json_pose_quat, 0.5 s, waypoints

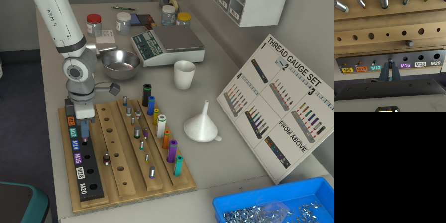R 485 -32 84, 0 0 -100, 37 -93 0, 8. Base. Camera 694 -756 782, 2 77 -63, 99 6 10
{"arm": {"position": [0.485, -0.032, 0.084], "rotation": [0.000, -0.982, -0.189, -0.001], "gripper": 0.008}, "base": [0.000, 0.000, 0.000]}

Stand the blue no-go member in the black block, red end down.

{"arm": {"position": [0.482, -0.032, 0.076], "rotation": [0.001, -0.982, -0.189, 0.000], "gripper": 0.000}}
